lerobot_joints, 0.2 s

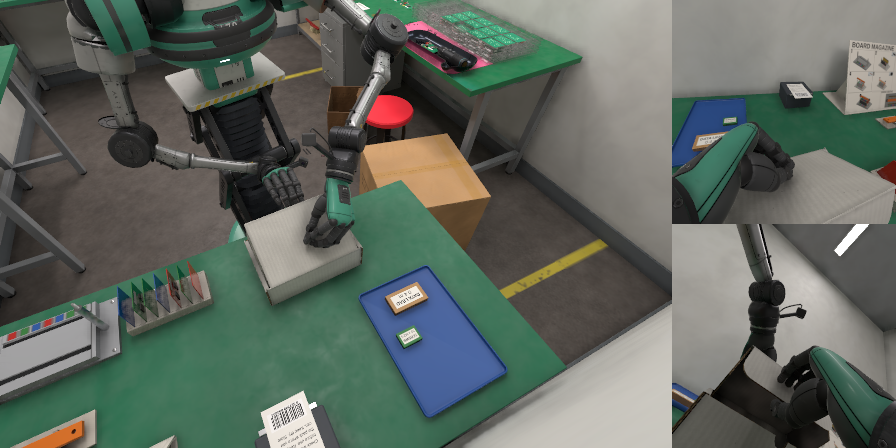R joints 6 19 -65 88 -105 -80 112, 412 -44 120, 95 -16 -25, 25 -2 97, 26, tips 15 27 125, 21 67 125, 4 68 126, -13 68 122, -28 69 109. L joints 59 28 -81 86 53 -30 69, 516 -79 128, -14 -65 -75, -99 16 5, 0, tips 13 -41 124, 21 -49 125, 4 -51 125, -13 -57 123, -26 -54 109. Torso joints 353. Base. Camera 903 -268 692, -53 35 -77, 58 81 -3
{"right_j1.pos": 5.9, "right_j2.pos": 19.4, "right_j3.pos": -65.4, "right_j4.pos": 88.5, "right_j5.pos": -104.9, "right_j6.pos": -80.4, "right_j7.pos": 112.2, "right_grip.pos": 27, "right_thumb_x.pos": 14.8, "right_thumb_y.pos": 27.0, "right_thumb_z.pos": 124.6, "right_index_x.pos": 20.6, "right_index_y.pos": 66.5, "right_index_z.pos": 125.1, "right_middle_x.pos": 3.8, "right_middle_y.pos": 68.5, "right_middle_z.pos": 125.6, "right_ring_x.pos": -12.6, "right_ring_y.pos": 67.6, "right_ring_z.pos": 122.0, "right_little_x.pos": -28.1, "right_little_y.pos": 69.3, "right_little_z.pos": 109.3, "left_j1.pos": 59.1, "left_j2.pos": 28.4, "left_j3.pos": -81.1, "left_j4.pos": 86.3, "left_j5.pos": 53.0, "left_j6.pos": -30.0, "left_j7.pos": 69.4, "left_grip.pos": 0, "left_thumb_x.pos": 13.1, "left_thumb_y.pos": -41.1, "left_thumb_z.pos": 124.4, "left_index_x.pos": 21.0, "left_index_y.pos": -49.2, "left_index_z.pos": 125.2, "left_middle_x.pos": 4.1, "left_middle_y.pos": -51.1, "left_middle_z.pos": 125.2, "left_ring_x.pos": -12.6, "left_ring_y.pos": -56.8, "left_ring_z.pos": 123.3, "left_little_x.pos": -26.3, "left_little_y.pos": -53.7, "left_little_z.pos": 109.5, "t1.pos": 352.8, "forward.pos": 0.0, "left.pos": 0.0, "turn_left.pos": 0.0}

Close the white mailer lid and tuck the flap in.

{"right_j1.pos": 6.1, "right_j2.pos": 19.4, "right_j3.pos": -65.2, "right_j4.pos": 88.4, "right_j5.pos": -104.5, "right_j6.pos": -80.1, "right_j7.pos": 112.1, "right_grip.pos": 26, "right_thumb_x.pos": 14.9, "right_thumb_y.pos": 27.1, "right_thumb_z.pos": 124.6, "right_index_x.pos": 20.6, "right_index_y.pos": 65.6, "right_index_z.pos": 125.1, "right_middle_x.pos": 3.8, "right_middle_y.pos": 66.6, "right_middle_z.pos": 125.7, "right_ring_x.pos": -12.6, "right_ring_y.pos": 67.6, "right_ring_z.pos": 122.0, "right_little_x.pos": -28.0, "right_little_y.pos": 69.5, "right_little_z.pos": 109.3, "left_j1.pos": 58.7, "left_j2.pos": 28.2, "left_j3.pos": -81.2, "left_j4.pos": 86.1, "left_j5.pos": 53.1, "left_j6.pos": -30.1, "left_j7.pos": 69.7, "left_grip.pos": 0, "left_thumb_x.pos": 15.2, "left_thumb_y.pos": -45.4, "left_thumb_z.pos": 123.3, "left_index_x.pos": 21.1, "left_index_y.pos": -48.9, "left_index_z.pos": 124.1, "left_middle_x.pos": 4.2, "left_middle_y.pos": -50.1, "left_middle_z.pos": 124.2, "left_ring_x.pos": -12.6, "left_ring_y.pos": -52.8, "left_ring_z.pos": 121.3, "left_little_x.pos": -27.3, "left_little_y.pos": -52.6, "left_little_z.pos": 108.7, "t1.pos": 352.7, "forward.pos": -0.1, "left.pos": 0.0, "turn_left.pos": 0.0}
